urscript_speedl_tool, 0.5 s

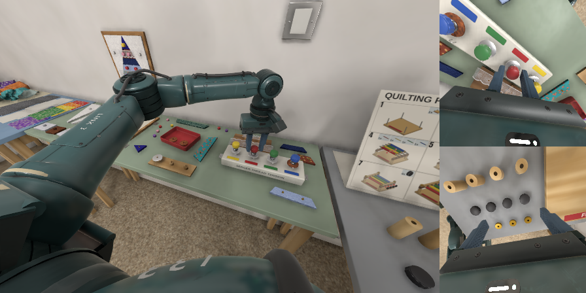R 545 263 14, 0 100 0, 94 0 -35, 110. L 120 323 387, 0 100 0, -100 0 -8, 34. Base. Head 21 40. Camera 404, 0 64 77, 100 0 0

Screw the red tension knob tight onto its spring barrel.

speedl(in_tool([0.000, 0.000, 0.000, 0.00, 0.00, 0.00]), a=5) # right
rq_move(0) # right
speedl(in_tool([0.000, 0.000, 0.000, -0.01, 0.01, -2.08]), a=5) # left
rq_move(177) # left
set_base([0.000, 0.000, 0.000])
set_head([0.00, 0.00])
